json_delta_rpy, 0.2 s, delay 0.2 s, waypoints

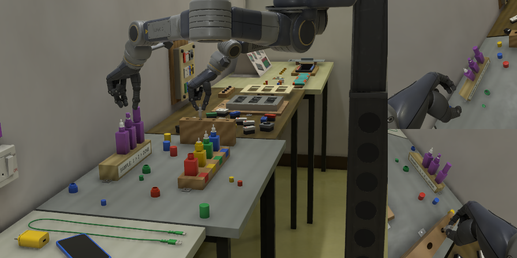R 464 -210 136, 0 0 -100, 94 34 0, 0, tips 15 35 124, 16 57 125, 6 43 72, -10 40 64, -21 39 57. L 544 219 241, 0 0 -100, -88 48 0, 39, tips 15 -20 125, 24 -74 125, 6 -74 125, -10 -40 66, -22 -39 60. Base. Camera -116 1641 576, 30 -92 -26, -95 -30 -4

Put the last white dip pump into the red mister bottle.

{"right": {"position": {"x": -2.6, "y": 8.1, "z": 83.2}, "rotation": {"roll": 0.3, "pitch": -0.2, "yaw": 0.7}, "thumb": {"thumb_x": 0.9, "thumb_y": 10.3, "thumb_z": -3.3}, "index": {"index_x": 1.6, "index_y": -9.6, "index_z": -3.6}, "middle": {"middle_x": 0.0, "middle_y": 0.0, "middle_z": -3.8}, "ring": {"ring_x": 0.0, "ring_y": 0.0, "ring_z": -3.8}, "little": {"little_x": 0.8, "little_y": 1.0, "little_z": -3.6}}, "left": {"position": {"x": -0.2, "y": 0.2, "z": 0.2}, "thumb": {"thumb_x": -0.1, "thumb_y": 0.5, "thumb_z": -0.2}, "index": {"index_x": 0.0, "index_y": -0.2, "index_z": -0.1}, "middle": {"middle_x": 0.0, "middle_y": 0.8, "middle_z": 0.3}, "ring": {"ring_x": 0.0, "ring_y": 0.0, "ring_z": -0.3}, "little": {"little_x": 0.5, "little_y": -0.1, "little_z": -0.6}}, "base": {"forward": 0.3, "left": 0.0, "turn_left": 0.0}}
